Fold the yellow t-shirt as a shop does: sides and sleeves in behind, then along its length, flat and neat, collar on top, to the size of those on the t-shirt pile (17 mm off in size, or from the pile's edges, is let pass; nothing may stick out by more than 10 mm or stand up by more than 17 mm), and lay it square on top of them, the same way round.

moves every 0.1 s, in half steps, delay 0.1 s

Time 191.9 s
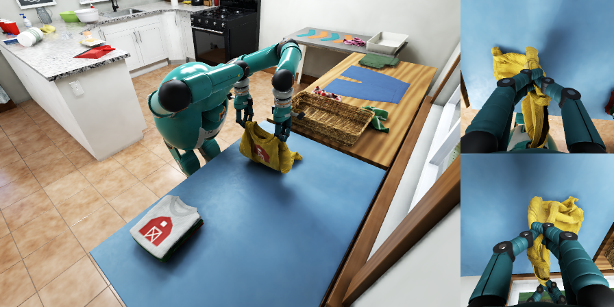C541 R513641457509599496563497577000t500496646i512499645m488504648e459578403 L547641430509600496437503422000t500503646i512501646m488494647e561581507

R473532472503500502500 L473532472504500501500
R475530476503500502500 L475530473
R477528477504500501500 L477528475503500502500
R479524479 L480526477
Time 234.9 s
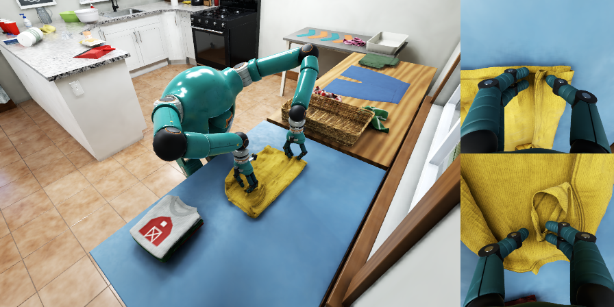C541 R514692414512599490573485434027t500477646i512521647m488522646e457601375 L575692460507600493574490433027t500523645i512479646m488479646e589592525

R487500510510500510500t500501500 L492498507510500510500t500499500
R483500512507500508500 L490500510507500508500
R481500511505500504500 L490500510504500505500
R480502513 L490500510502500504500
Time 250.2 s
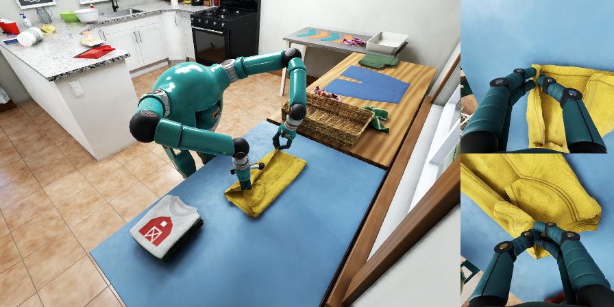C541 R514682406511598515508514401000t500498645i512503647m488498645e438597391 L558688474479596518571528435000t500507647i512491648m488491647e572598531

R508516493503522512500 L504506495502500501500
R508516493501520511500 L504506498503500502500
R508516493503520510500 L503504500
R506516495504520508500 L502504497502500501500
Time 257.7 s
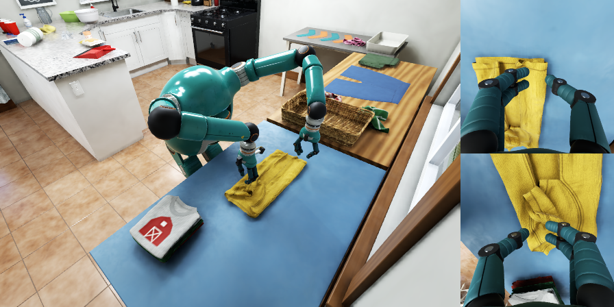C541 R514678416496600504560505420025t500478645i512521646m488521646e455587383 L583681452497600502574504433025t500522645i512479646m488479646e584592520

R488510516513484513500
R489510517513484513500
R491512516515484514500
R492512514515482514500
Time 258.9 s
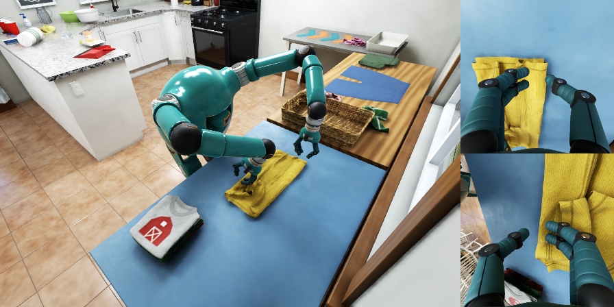C541 R509686422463590525575544451025t500478645i512521646m488521646e467602382 L583681451497600502574504433025t500522645i512479646m488479646e584592520

R511508489502498504500
R516504489
R520500487
R521500486
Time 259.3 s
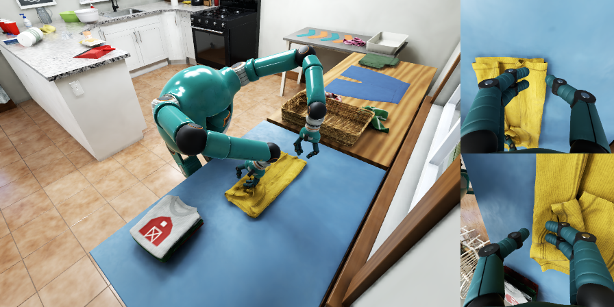C541 R512688420460588525575547453025t500478645i512521646m488520646e471604384 L583681451497600502574504433025t500522645i512479646m488479646e584592520

R523500483
R526500482
R526500482
R525500484
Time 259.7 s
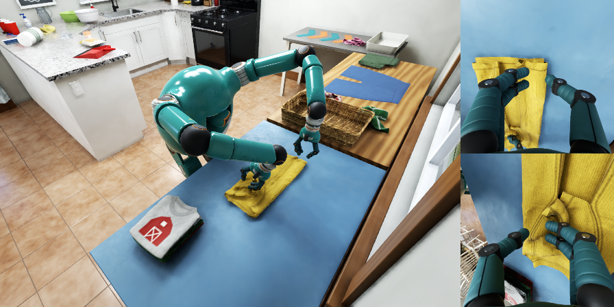C541 R518687417460588525575547453025t500478645i512521646m488520646e474605385 L583681452497600502574504433025t500522645i512479646m488479646e584592520

R525500484
R524500485
R524502485
R523502483
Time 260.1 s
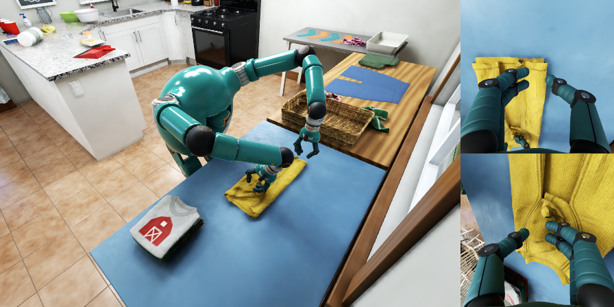C541 R523687413460588525575547453025t500478645i512521646m488520646e478608387 L583681452497600502574504433025t500522645i512479646m488479646e584592520

R523502483
R522500484e520502513
R523500487
R524500485
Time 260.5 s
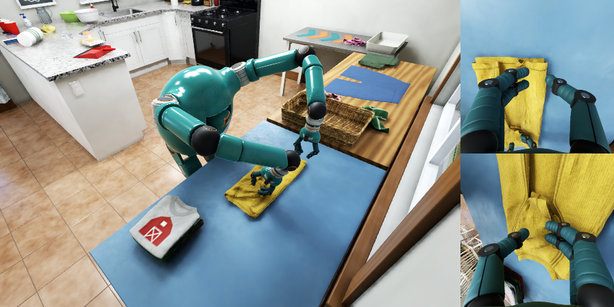C541 R528688410460588525575547453025t500478645i512521646m488520646e481609389 L583681451497600502574504433025t500522645i512479646m488479646e584592520

R522500484
R521500483498500499500
R521498486
R520496487498500496500
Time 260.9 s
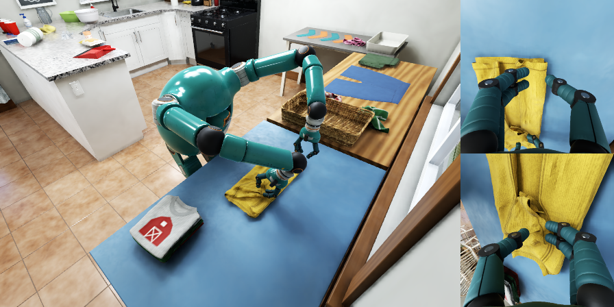C541 R533688407461589525575546453025t500478645i512521646m488520646e484611391 L583681451497600502574504433025t500522645i512479646m488479646e584592520

R520496487
R517496488498500496500
R514494491496500495500
R512490491493500492500
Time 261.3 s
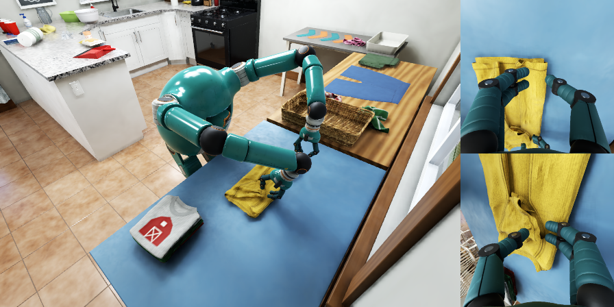C541 R536687404463590524576544452025t500478645i512521646m488520646e486612393 L583681452497600502574504433025t500522645i512479646m488479646e584592520

R510484493493500492500
R508480493494500491500
R506480495496500492500
R505482496495500494500
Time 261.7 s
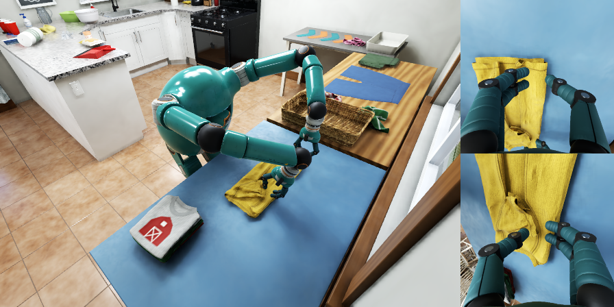C541 R539683403469593520579537450025t500478645i512521646m488520646e485609393 L583681452497600502574504433025t500522645i512479646m488479646e584592520

R504488498
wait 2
R500500500
hold
R494500505500496497500 L495500504t500509500i500491500m500491500
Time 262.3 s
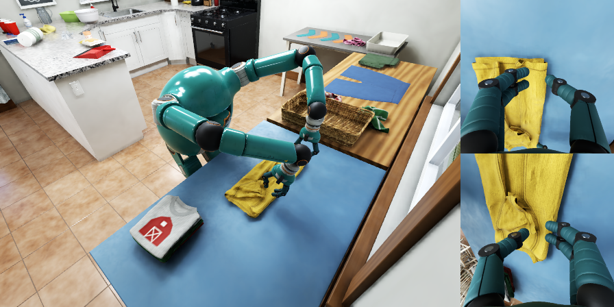C541 R539681402471594518579534450025t500478645i512521646m488520646e484607392 L583681451497600502574504433025t500522645i512479646m488479646e584592520

R481500518498492493500e477476487 L486500512
R472500527496488489500e468468483 L477500517498500499500t500508500
R466500532495484486500e462466481 L474502521i500496500m500496500
R464498533495482486500 L474504521498500499500
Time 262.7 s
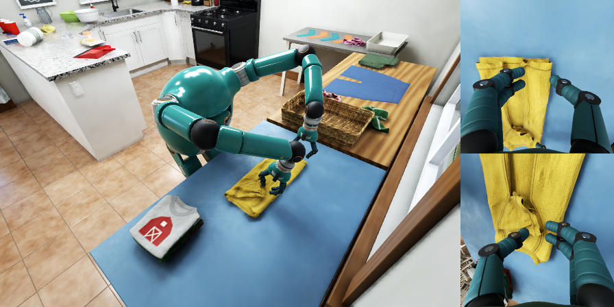C541 R536681405474595515583530453025t500478645i512521646m488520646e480603390 L580681454498600502574503433041t500530646i512472646m488472646e584591522

R467500533495482486500 L474506521498500499500
R470500532495482484500 L474506521
R471500531495480484500 L475508519498500499500
R475500529495480484500 L479510517
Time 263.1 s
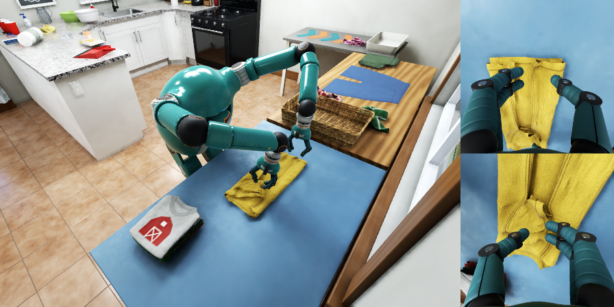C541 R529682412484598508592518464025t500478645i512521646m488520646e472597386 L575682458499600501574502433043t500531646i512470646m488470646e584590525

R481502525495480484500 L483512515498500499500
R487502520494480485500 L486518512
R491502516494482485500 L486526512
R494516511496486489500 L490530510
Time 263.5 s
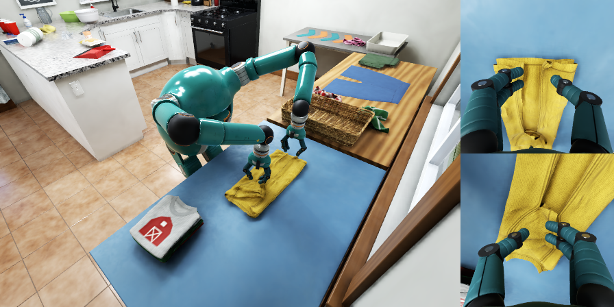C541 R525682417495600502597505478025t500478645i512521646m488520646e466594384 L571685461500600500574500433043t500531646i512470646m488470646e585590526

R498538509e512512501 L495530504
R505550506e523524503 L499528502
R516546499e525526504 L500524500
R515532497e516518502 L500518500
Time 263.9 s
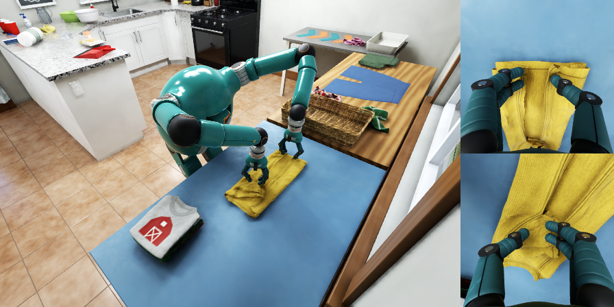C541 R525688419500600500599500484025t500478645i512521646m488520646e468597384 L570691463500600500574500433043t500531646i512470646m488470646e585592525

hold
R501494498 L500492500
R500484500 L500484500e496488502
R500472490500502500500 L495472494e491480496
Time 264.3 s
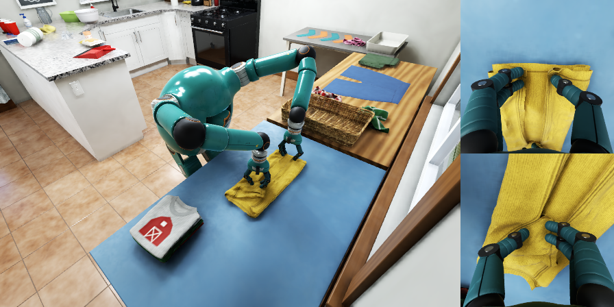C541 R527692419500600500599500484025t500478645i512521646m488520646e470599385 L570693463500600500574500433043t500531646i512470646m488470646e586593524

R499464474500504500500 L482460481
R498470460500508500500 L472464471
R498484450500510500500 L468482463
R498506453500510500500 L470508464
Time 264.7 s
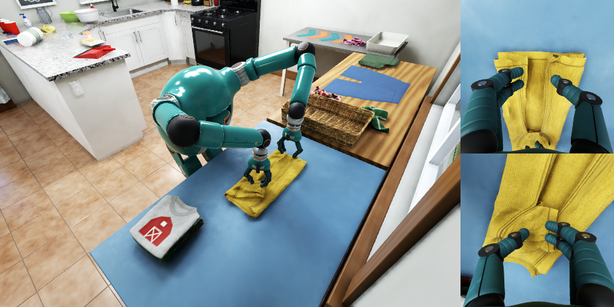C541 R527685414500600500598500481025t500478645i512521646m488520646e466596383 L566686459500600500574500433043t500531646i512470646m488470646e583589522

R500526464500506500500 L478530473
R501536478500504500500 L487538485
R500534493 L495534494
R498522499 L498524499
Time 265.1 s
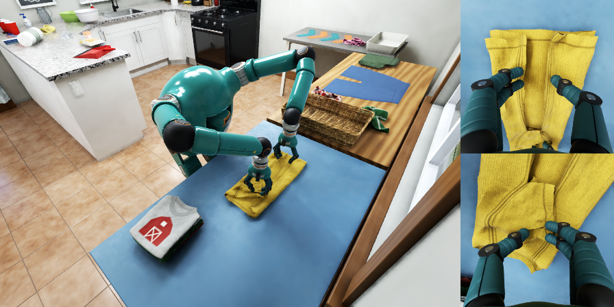C541 R527689406500600500597500476025t500478645i512521646m488520646e463599381 L561691453500600500574500433043t500531646i512470646m488470646e582592514

R500510500
R500496500 L500496500
R500484500e498486503 L500482500
R492472504500506500500e492476504 L495470494
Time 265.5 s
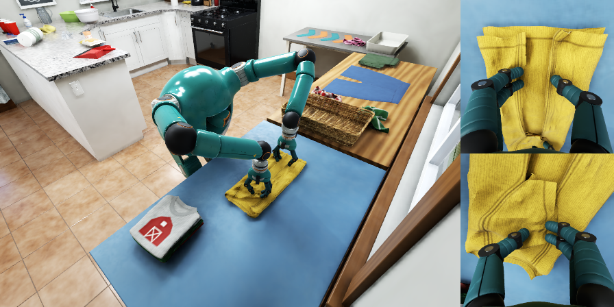C541 R527692406500600500597500475025t500478645i512521646m488520646e464601381 L561693453500600500574500433043t500531646i512470646m488470646e582593513

R476464509500516500500 L483460482
R461468515500526500500 L472466468
R455484519500530500500 L465482460
R458506518500528500500 L468506466
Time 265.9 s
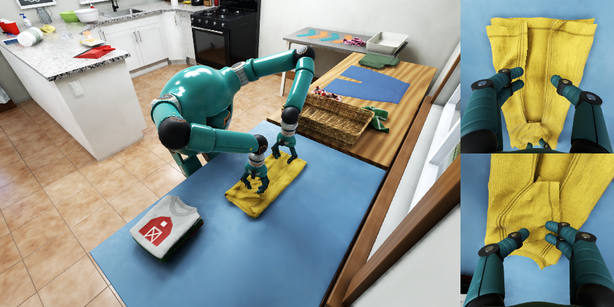C541 R522685408500600500594500465025t500478645i512521646m488520646e459595381 L558686449500600500574500433043t500531646i512470646m488470646e580590511

R467526513500522500500 L476528472
R480534507502514501500 L485540483e490518467
R492532504e508514499 L495536494
R499524502e510508500 L498522499
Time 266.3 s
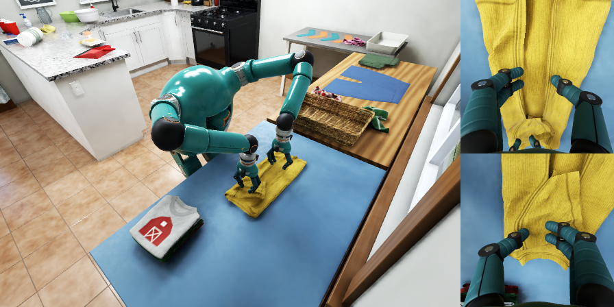C541 R515689410500600500587500450025t500478645i512521646m488520646e456596380 L552691444500600500574500433043t500531646i512470646m488470646e578593503

R500510500 L502510501
R500496500 L502496501
R500482500 L500482500
R499466494 L498466493
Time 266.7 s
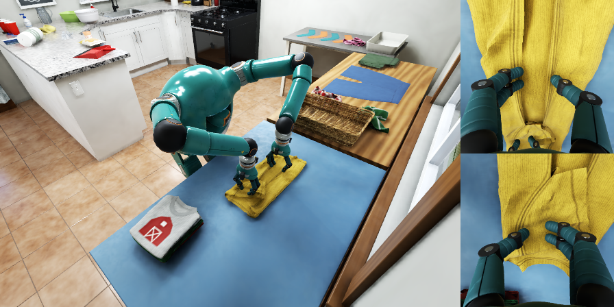C541 R515692411500600500586500450025t500478645i512521646m488520646e457597380 L552693443500600500574500433043t500531646i512470646m488470646e577593502

R494458485 L494458488
R492466484 L494464485
R496482492 L494482491
hold
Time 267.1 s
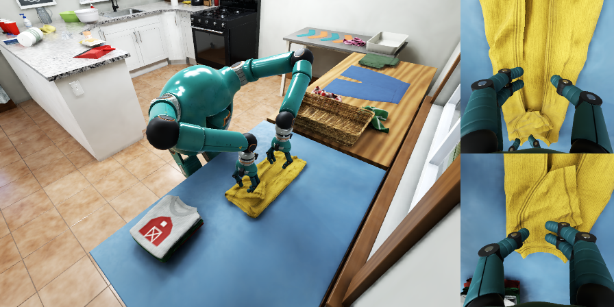C541 R514684408500600500586500450025t500478645i512521646m488520646e452594379 L551685441500600500574500433043t500531646i512470646m488470646e576590503

hold
hold
R500502497t500491500i500509500m500509500 Lt500508500i500491500m500491500
R501502496500502500500t500483500i500517500m500518500 L500500497t500517500i500483500m500483500
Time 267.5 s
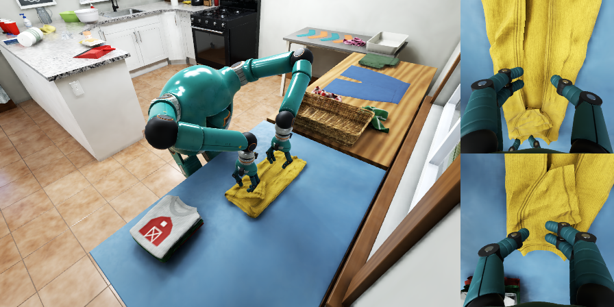C541 R514684408500600500587500450025t500478645i512521646m488520646e452593379 L551685441500600500574500433043t500531646i512470646m488470646e576590503

R499500494t500476500i500525500m500525500 L498500496t500524500i500476500m500476500
R498500496500504500500t500473500i500528500m500528500 L498500496t500528500i500474500m500474500
R498500496t500471500i500528500m500528500 L497500498t500528500i500472500m500472500
R499500494500502500500t500472500i500529500m500528500 L495502496t500519500i500479500m500479500
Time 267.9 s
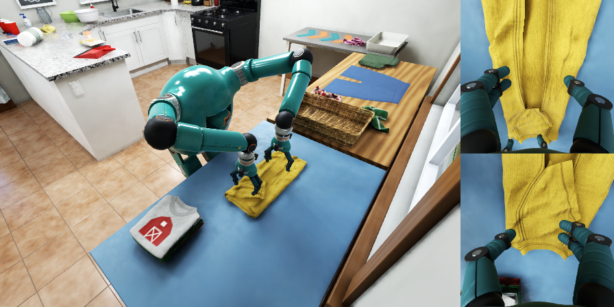C541 R513684407500600500585500448078t500452646i512547647m488547647e452593379 L551685440500600500574500433096t500558646i512444647m488444647e576590502

R498500493500502500500t500477499i500518500 L496502495t500510500i500487499m500487499
R498502493500504500500t500488500i500511500m500512500 L496500495t500506499i500494499m500494499
R498502493t500495499i500506499m500506499 L496500495t500505499i500498500m500498500
R498500493498504499500t500498500 L496500495t500502499
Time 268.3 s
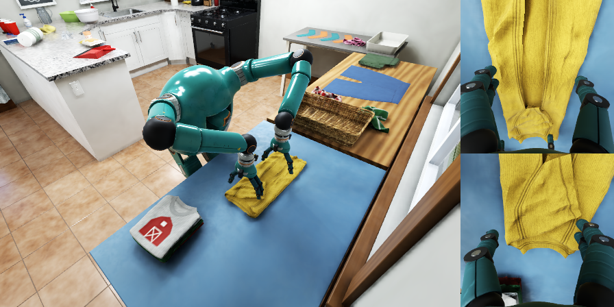C541 R513684406500600500584500446126t500426646i512571647m488571647e451594379 L550685439500600500574500433126t500574646i512427646m488427646e575590501

R498500493t500499500 L495500496
R498500493500504500500i500501500m500501500 L495500496
R498500493 L496500495
R499500492500504500500 L496500495
